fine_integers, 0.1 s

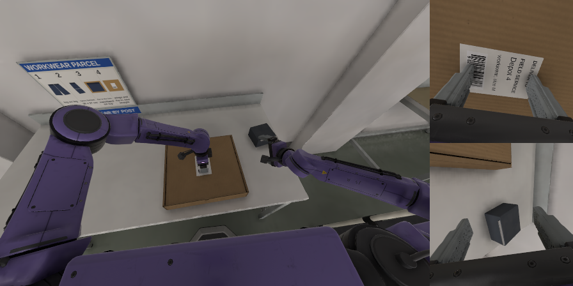R 467 -270 189, 74 20 -64, 62 17 77, 94. L 470 18 88, 5 0 -100, 100 6 5, 82. Base. Head -6 54. Camera 121 -8 741, 58 -6 -81, -10 -100 0
46682,-27024,18900,14924,19485,9100,9400,47029,1826,8789,21233,22610,538,8152,0,0,0,-992,9486

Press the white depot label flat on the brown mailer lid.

46756,-27009,18876,14927,19491,9094,9400,47038,1905,8284,21199,22566,736,8158,2,-1,0,-1012,9486
